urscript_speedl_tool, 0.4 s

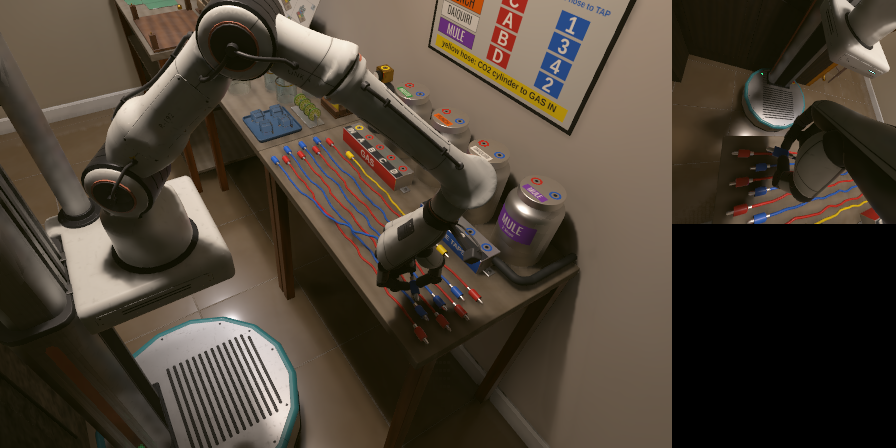R 180 754 544, 31 95 4, -95 31 4, 2, tips 23 49 154, 27 81 157, 9 64 88, -15 61 79, -31 59 72. Base. Camera 866, 2 72 69, 100 -2 0

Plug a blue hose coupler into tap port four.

speedl(in_tool([-0.078, -0.127, -0.033, 0.40, -0.61, 0.79]), a=5)
rq_move(254)
set_thumb([0.001, 0.003, -0.001])
set_index([0.001, -0.004, -0.003])
set_middle([0.000, 0.000, 0.000])
set_ring([0.000, 0.000, 0.000])
set_little([0.000, 0.000, 0.000])
set_base([0.000, 0.000, 0.000])
